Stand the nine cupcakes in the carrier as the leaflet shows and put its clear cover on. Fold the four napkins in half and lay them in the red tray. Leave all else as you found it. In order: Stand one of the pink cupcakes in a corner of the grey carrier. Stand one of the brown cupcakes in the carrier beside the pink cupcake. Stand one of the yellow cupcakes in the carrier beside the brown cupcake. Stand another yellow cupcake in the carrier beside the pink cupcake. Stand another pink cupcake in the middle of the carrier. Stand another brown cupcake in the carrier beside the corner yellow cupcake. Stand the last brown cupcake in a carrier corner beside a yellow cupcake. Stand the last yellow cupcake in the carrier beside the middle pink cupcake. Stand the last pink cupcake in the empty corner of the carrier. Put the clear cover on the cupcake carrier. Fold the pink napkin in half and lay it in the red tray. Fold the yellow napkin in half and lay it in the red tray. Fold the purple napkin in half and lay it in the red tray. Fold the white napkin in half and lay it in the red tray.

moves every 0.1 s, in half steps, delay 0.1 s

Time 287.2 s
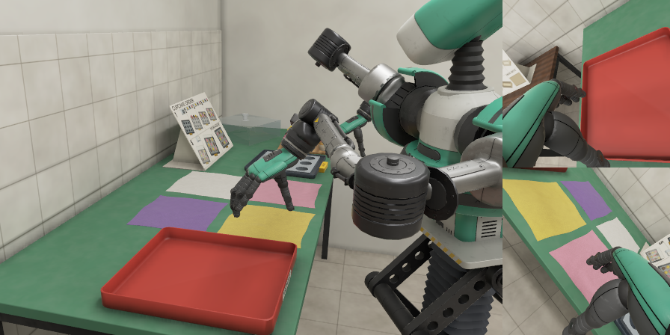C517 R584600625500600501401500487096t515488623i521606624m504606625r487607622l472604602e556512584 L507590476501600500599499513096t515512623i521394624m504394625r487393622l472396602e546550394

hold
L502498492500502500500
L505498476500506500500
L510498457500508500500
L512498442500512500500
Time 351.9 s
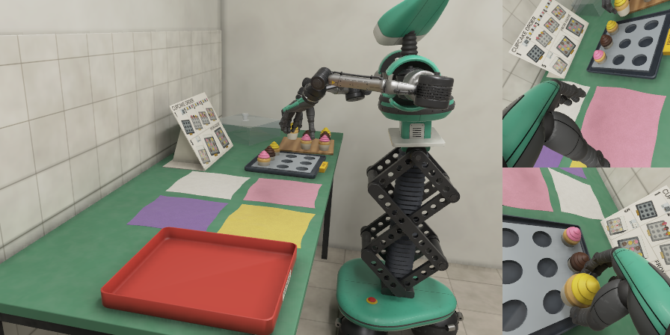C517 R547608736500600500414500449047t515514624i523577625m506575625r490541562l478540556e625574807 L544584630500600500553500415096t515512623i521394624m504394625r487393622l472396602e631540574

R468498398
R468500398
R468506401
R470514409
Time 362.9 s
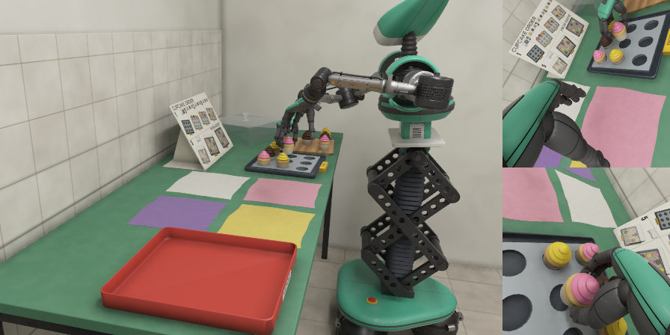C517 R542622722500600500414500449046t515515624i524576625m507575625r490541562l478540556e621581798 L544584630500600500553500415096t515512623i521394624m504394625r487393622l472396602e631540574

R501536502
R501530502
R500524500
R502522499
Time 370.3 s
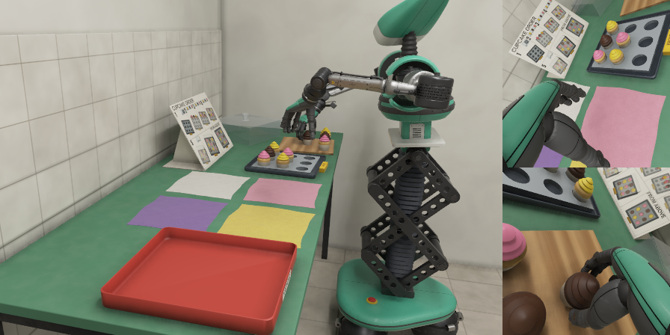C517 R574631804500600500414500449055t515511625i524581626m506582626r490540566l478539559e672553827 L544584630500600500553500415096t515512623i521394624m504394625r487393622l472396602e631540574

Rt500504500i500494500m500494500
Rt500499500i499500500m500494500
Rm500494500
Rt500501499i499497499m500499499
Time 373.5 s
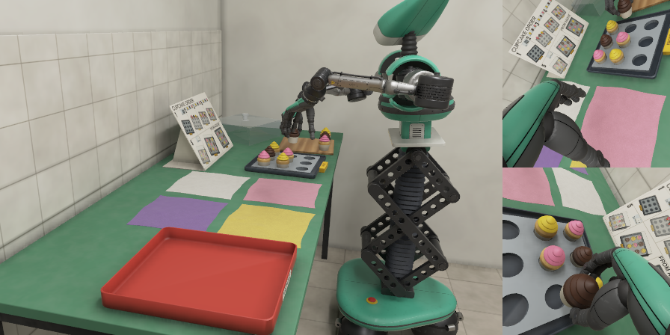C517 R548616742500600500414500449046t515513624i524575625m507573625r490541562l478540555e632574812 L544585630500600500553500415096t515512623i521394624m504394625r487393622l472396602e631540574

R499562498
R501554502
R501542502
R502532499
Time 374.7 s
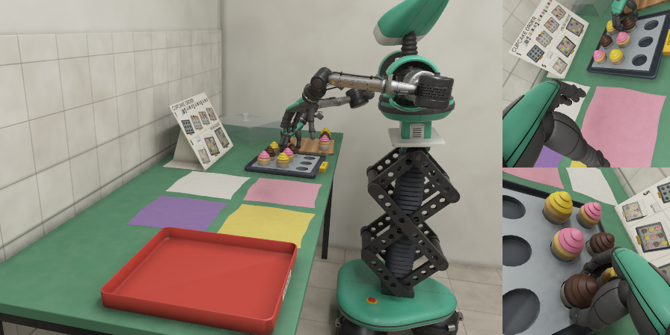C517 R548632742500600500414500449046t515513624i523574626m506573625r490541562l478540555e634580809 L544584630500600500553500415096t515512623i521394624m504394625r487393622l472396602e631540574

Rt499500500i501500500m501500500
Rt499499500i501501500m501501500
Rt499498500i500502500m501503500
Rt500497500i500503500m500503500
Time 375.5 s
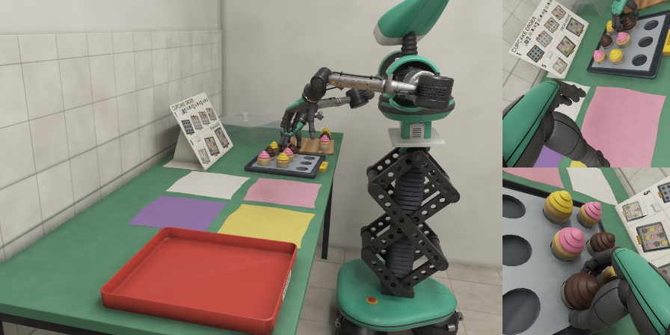C517 R548632742500600500414500449064t515505624i524585626m507584625r491541563l478540556e634580809 L544584630500600500553500415096t515512623i521394624m504394625r487393622l472396602e631540574

Rt500498500r499500502l500500502
hold
Rr500500502
hold
Rr500499501l501499501
hold
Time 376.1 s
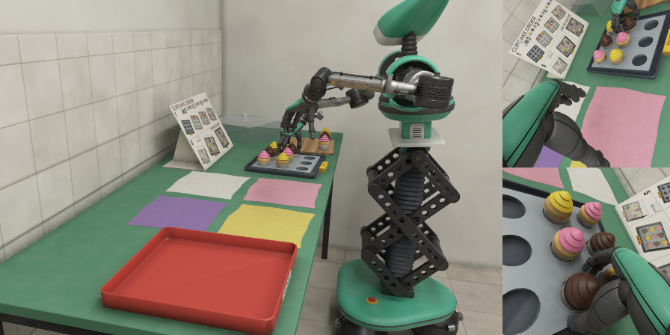C517 R548632742500600500414500449072t515503624i524590626m507590626r490540566l479539559e634580809 L544584630500600500553500415096t515512623i521394624m504394625r487393622l472396602e631540574

hold
R500486500
R500470500
R500450500
R503438501
R507426508
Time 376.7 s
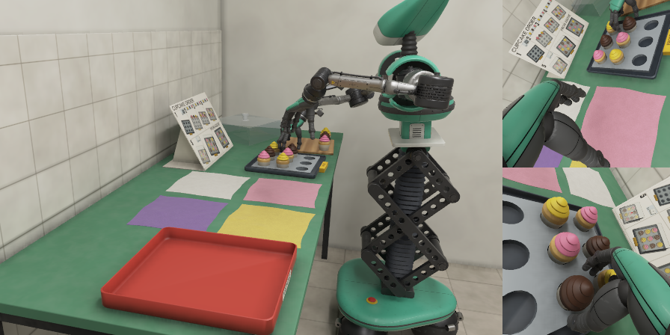C517 R548627742500600500414500449072t515503624i524590626m507590626r490540566l479539559e634578810 L544584630500600500553500415096t515512623i521394624m504394625r487393622l472396602e631540574

R515426517
R533444541e533462536
R551468560
R563486577
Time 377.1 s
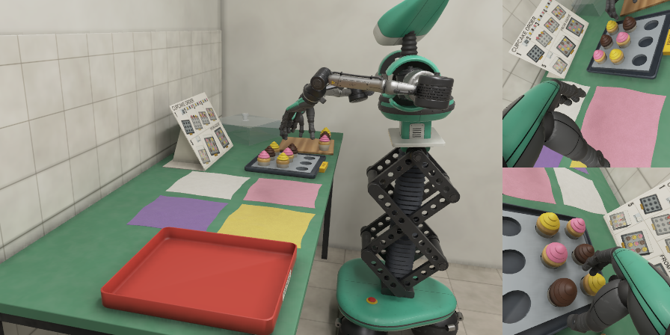C517 R551614746500600500414500449072t515503624i524590626m507590626r490540566l479539559e636573814 L544584630500600501553500415096t515512623i521394624m504394625r487393622l472396602e631540574

R565496580
R565500580
R565500580
R565500580
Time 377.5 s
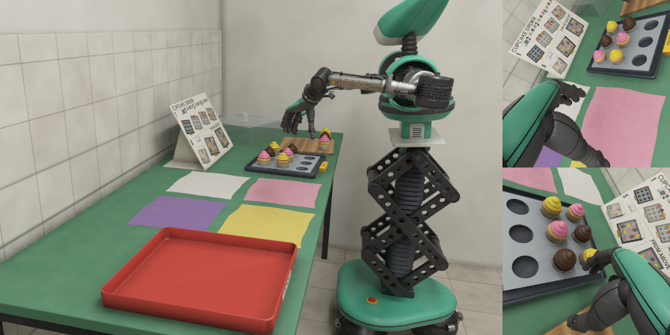C517 R564612761499600500414499449072t515503624i524590626m507590626r490540566l479539559e654564824 L544584630500600501553500415096t515512623i521394624m504394625r487393622l472396602e631540574

R565500580
R565500580
R565500580502500499500
R565500580
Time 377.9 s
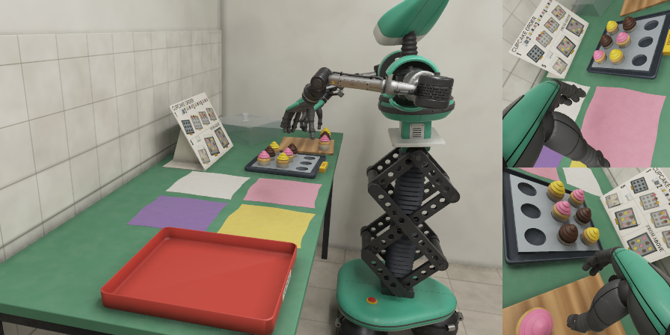C517 R579612779499600500414499449072t515503624i524590626m507590626r490540566l479539559e676544827 L544584630500600501553500415096t515512623i521394624m504394625r487393622l472396602e631540574

R565500580
R562508578
R555518570
R537540548
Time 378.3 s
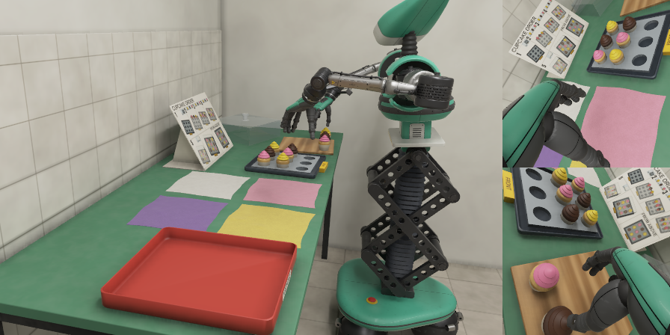C517 R590613793499600500414500449072t515503624i524590626m507590626r490540566l479539559e686533824 L544584630500600501553500415096t515512623i521394624m504394625r487393622l472396602e631540574

R520556526
R508564509
R504562502
R500550500
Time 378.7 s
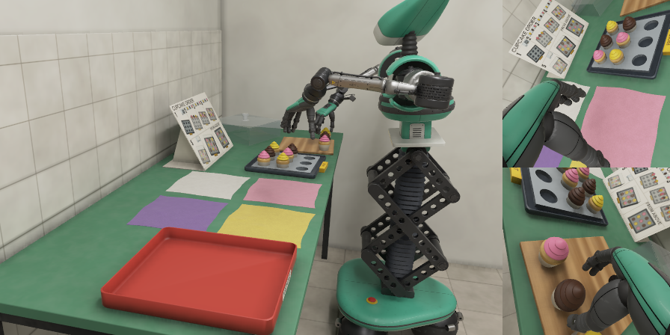C517 R596622800500600500414500449072t515503624i524590626m507590626r490540566l479539559e687532824 L544584630500600501553500415096t515512623i521394624m504394625r487393622l472396602e631540574

R502538499
R500520500
hold
hold
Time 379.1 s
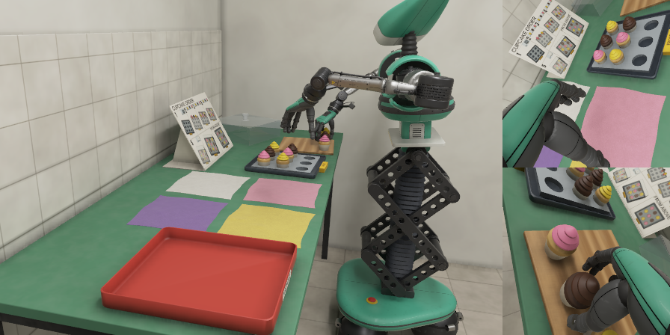C517 R596631800500600500414500449072t515503624i524590626m507590626r490540566l479539559e685536825 L544584630500600500553500415096t515512623i521394624m504394625r487393622l472396602e631540574

hold
Rt500505500i500497500m500495500
hold
Ri500497500
Rt500504500i500496500m500495500
Rt500504500m500495500
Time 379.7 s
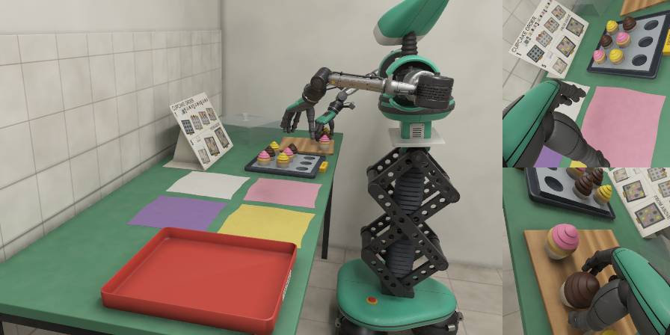C517 R596631800500600500414500449063t515508624i524587626m507585626r490540566l479539559e684536825 L544584630500600500553500415096t515512623i521394624m504394625r487393622l472396602e631540574

Rt500504500i500496500m500494500
Rt500504500i500496500m500494500
Rt500504500i500496500m500494500
Rt500504500i500495500m500494500
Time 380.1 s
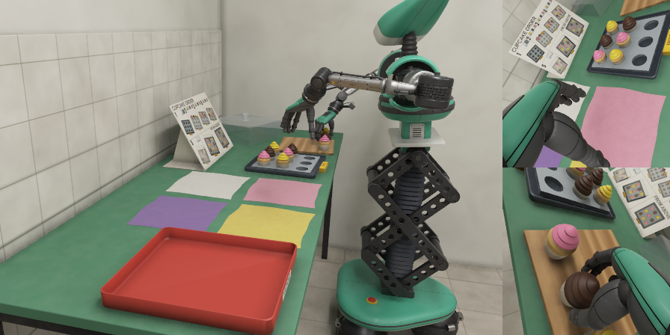C517 R596631800500600500414500449053t515512624i524582626m507578626r490540566l479539559e684536825 L544584630500600500553500415096t515512623i521394624m504394625r487393622l472396602e631540574

Rt500499500i500495500m500499500
Ri500495500m500500499
Ri500498500
Rt500505500m500496499r500500499
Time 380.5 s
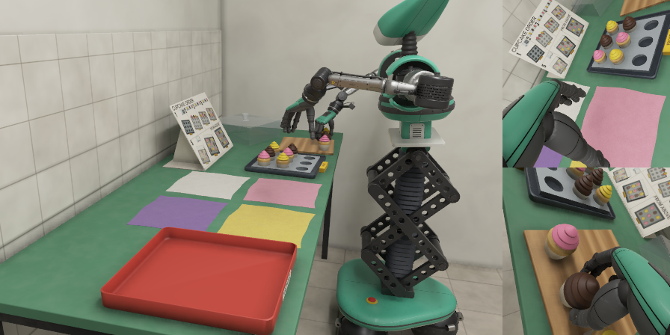C517 R596631800500600500414500449051t515511625i524578626m507577626r490540566l479539559e684536825 L544584630500600500553500415096t515512623i521394624m504394625r487393622l472396602e631540574

Rr500501498l500500498
Rt501506500r500500497
Rl500500498
Rr500500498l500501498
Rt500504500i499498500r500501498
hold
R500498500
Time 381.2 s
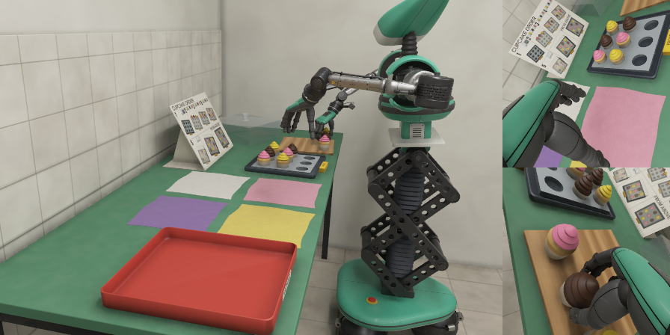C517 R596631800500600500414500449048t515513625i524578626m507575625r490541562l478540556e684536825 L544584630500600500553500415096t515512623i521394624m504394625r487393622l472396602e631540574

R500486500
R500472500
R500452500
R501436497
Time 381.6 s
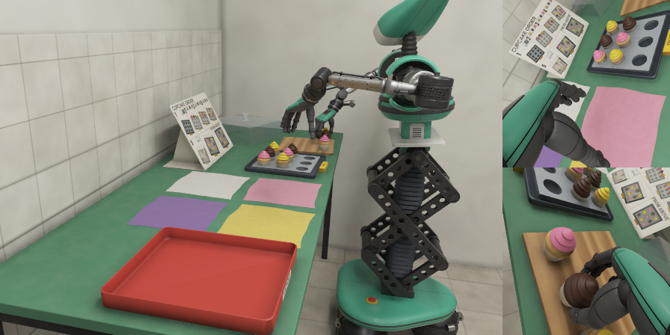C517 R596626800500600500414500449048t515513625i523577626m507575625r490541562l478540556e686533824 L544584630500600500553500415096t515512623i521394624m504394625r487393622l472396602e631540574

R499426494e528478488
R495424484
R484434461
R476450435
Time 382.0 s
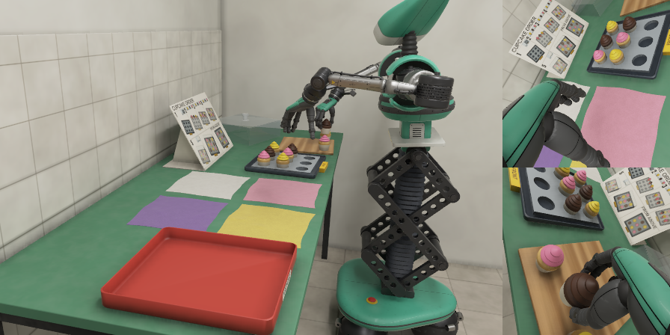C517 R595613798500600500414500449047t515513625i523577626m507574625r490541562l478540556e690530822 L544584630500600500553500415096t515512623i521394624m504394625r487393622l472396602e631540574

R467472415
R462490404t499505499i501498499m500497499
R459500399
R461500398
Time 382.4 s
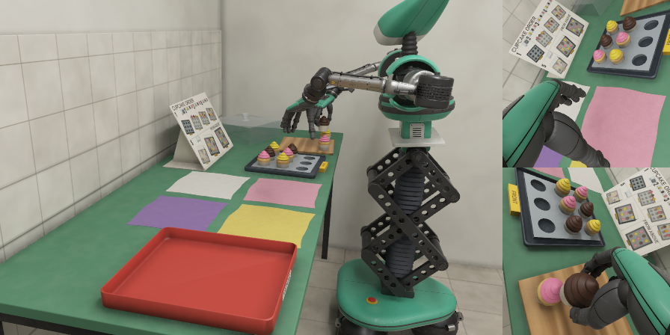C517 R587608778500600500414500449046t515514624i524577625m507574625r490541562l478540556e681538826 L544584630500600500553500415096t515512623i521394624m504394625r487393622l472396602e631540574

R461498398
R461498398
R459498399498500501500
R461500398
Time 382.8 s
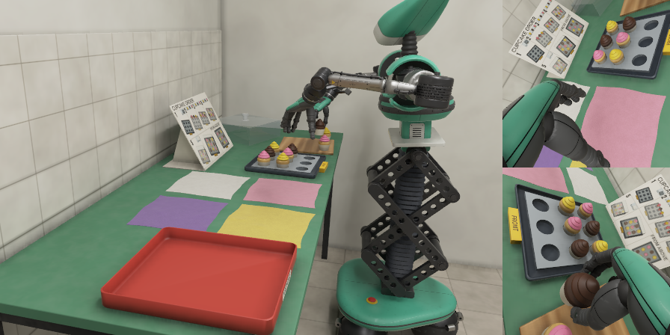C517 R580608761500600500414500449046t514514624i524576625m507574625r490541562l478540556e669552827 L544584630500600500553500415096t515512623i521394624m504394625r487393622l472396602e631540574

R461500398e396580466
R461500398
R462498399
R462500399
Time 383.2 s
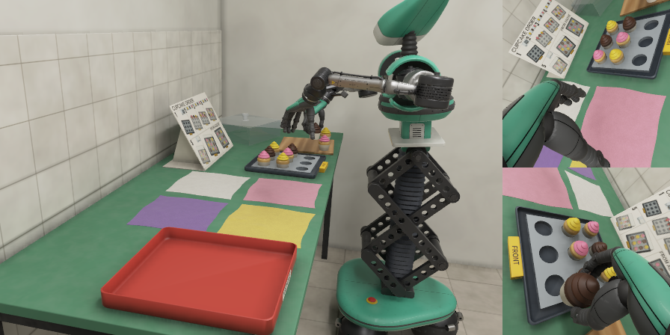C517 R571608738500600500414500449046t514515624i524576625m507574625r490541562l478540556e643572818 L544584630500600500553500415096t515512623i521394624m504394625r487393622l472396602e631540574

R461498398t501503500i499498500
R461498398
R461498398
R462500399
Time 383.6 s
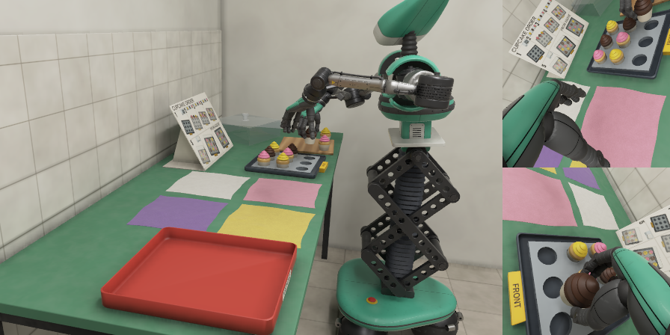C517 R564608717500600500414501449045t515514624i524576625m507573625r490541562l478540556e625580802 L544584630500600500553500415096t515512623i521394624m504394625r487393622l472396602e631540574

R463504401e432510419
R464512407e444506424
R475534429498500501500
R483554455
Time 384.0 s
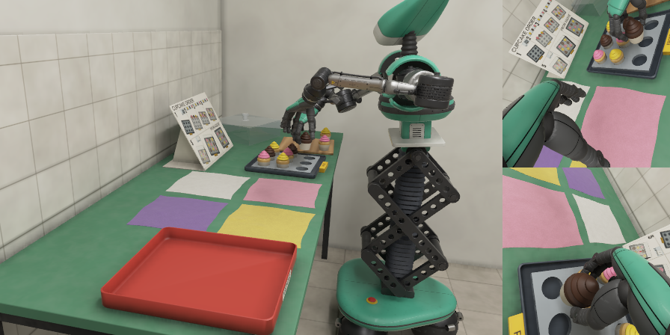C517 R557610701500600501414501449045t515514624i524576625m507573625r490541562l478540556e615582790 L544584630500600500553500415096t515512623i521394624m504394625r487393622l472396602e631540574

R492568479
R497566495
R501558502
R501548502
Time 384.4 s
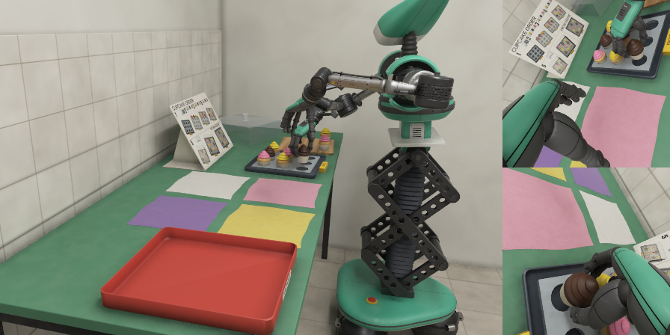C517 R556624696500600500414500449045t515514624i524576625m507573625r490541562l478540556e616587784 L544584630500600500553500415096t515512623i521394624m504394625r487393622l472396602e631540574

R500538500
R502530499
R500524500
R501522502
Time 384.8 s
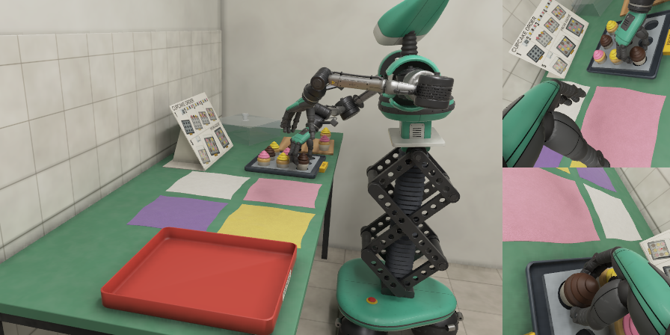C517 R556630696500600500414500449045t515514624i524576625m507573625r490541562l478540556e618589784 L544584630500600501553500415096t515512623i521394624m504394625r487393622l472396602e631540574

R501514502
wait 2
Rt500502500i500499500m500499500
Rt500499500i500499500m500500501
Ri500501500m500501500
Rt500498500i500502500m500502500
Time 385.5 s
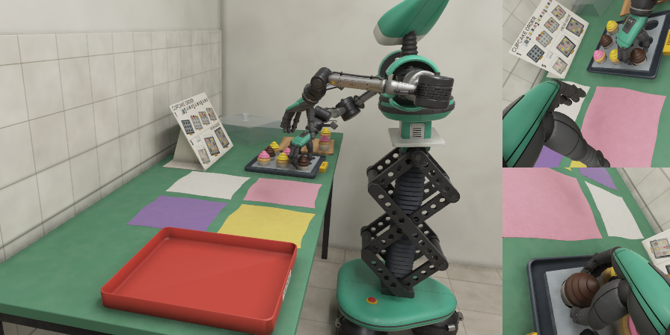C517 R556632696500600500414500449046t515514624i524576625m507574625r490541562l478540556e618590784 L544584630500600500553500415096t515512623i521394624m504394625r487393622l472396602e631540574

Rt500498500i500503500m500503499
R500500500t500497500i500503500m500503500
Rt500492500i500509500m500511500r500500502l500500501
Rt500490500i500511500m500513500l500499502
